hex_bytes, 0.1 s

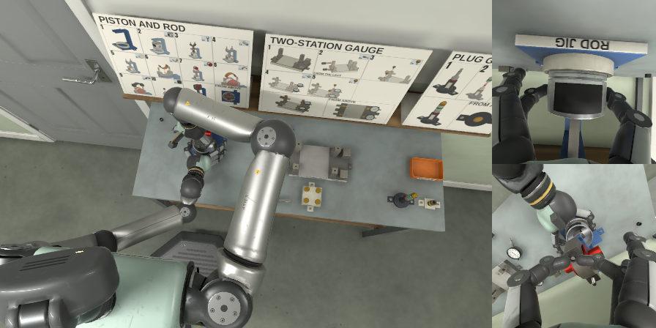R -168 1088 398, -1 100 0, -80 -1 59, 7, tips 0 -14 129, 23 79 145, 0 10 131, -23 84 143. L -159 1251 428, 12 49 86, -99 -1 14, 77, tips 0 52 145, 23 -78 145, 0 -43 144, -23 -77 145. Base. Camera 1307, 0 96 27, 100 0 0

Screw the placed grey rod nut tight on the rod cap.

800800800800800800F898007AB82B80080080080087C8478007CD82680080080080080080081C800800800800800800800800800800800800800800800
